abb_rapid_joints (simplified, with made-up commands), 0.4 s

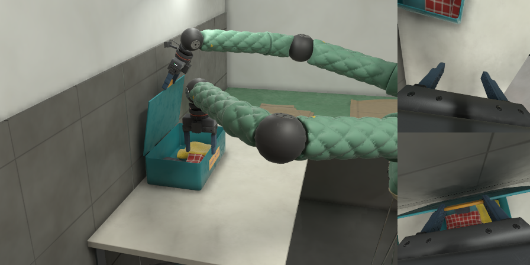R joints 104 8 -89 60 -100 76 -137, 1039 109 368, 49 9 -87, 18 -98 0, 80. L joints 113 58 -109 104 101 -87 -35, 766 363 226, 0 0 -100, -98 -18 0, 81. Torso joints 598. Base. Camera 92 1622 855, 44 -82 -37, -88 -47 -3
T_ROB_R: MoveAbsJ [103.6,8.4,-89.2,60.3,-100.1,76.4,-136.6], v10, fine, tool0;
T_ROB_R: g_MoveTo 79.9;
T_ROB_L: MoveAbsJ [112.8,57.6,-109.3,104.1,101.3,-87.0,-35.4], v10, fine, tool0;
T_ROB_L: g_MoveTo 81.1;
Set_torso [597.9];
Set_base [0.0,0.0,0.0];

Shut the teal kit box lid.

T_ROB_R: MoveAbsJ [103.0,14.7,-89.0,75.1,-96.4,82.5,-129.4], v300, fine, tool0;
T_ROB_R: g_MoveTo 69.6;
T_ROB_L: MoveAbsJ [112.8,57.6,-109.3,104.0,101.3,-87.0,-35.5], v10, fine, tool0;
Set_base [0.0,0.1,0.0];
